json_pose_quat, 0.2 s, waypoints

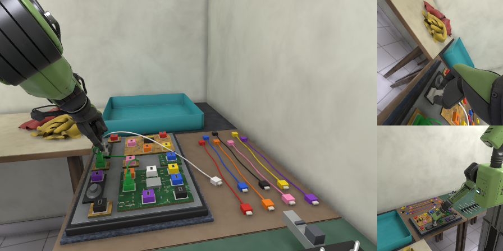R 286 -351 69, 3 -37 -93, 97 22 -5, 6, tips 17 33 124, 15 64 125, 7 45 62, -10 43 56. Base. Camera -407 -592 359, 95 -3 -32, -3 -100 -1
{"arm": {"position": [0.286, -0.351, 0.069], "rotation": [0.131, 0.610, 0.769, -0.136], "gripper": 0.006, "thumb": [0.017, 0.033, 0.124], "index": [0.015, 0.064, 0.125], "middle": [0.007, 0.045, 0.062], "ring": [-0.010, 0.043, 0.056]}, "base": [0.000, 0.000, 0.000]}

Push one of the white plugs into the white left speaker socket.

{"arm": {"position": [0.285, -0.352, 0.068], "rotation": [0.131, 0.610, 0.769, -0.138], "gripper": 0.009, "thumb": [0.017, 0.030, 0.124], "index": [0.015, 0.067, 0.125], "ring": [-0.010, 0.042, 0.056]}}
